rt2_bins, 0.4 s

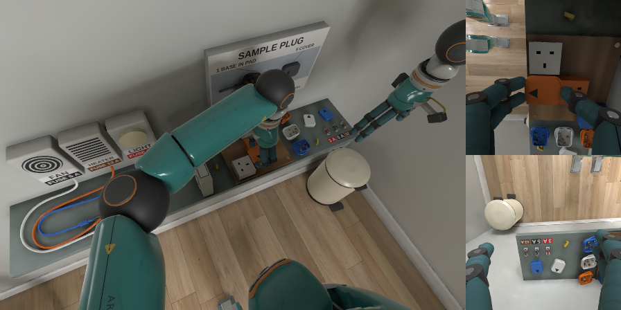R 397 -409 174, -1 -1 -100, -5 100 -1, 126, tips 0 -75 146, 12 74 147, -12 74 147. L 463 -100 96, 0 0 -100, 100 4 0, 43, tips 0 30 145, 12 -30 146, -12 -30 146. Base. Camera 212 94 633, 43 -21 -88, -35 -93 5

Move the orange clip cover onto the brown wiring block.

0 128 128 128 128 128 128 0 128 128 128 128 128 128 128 128 128 132 74 98 128 128 128 197 128 128 128 128 128 128 128 128 128 128 128 128
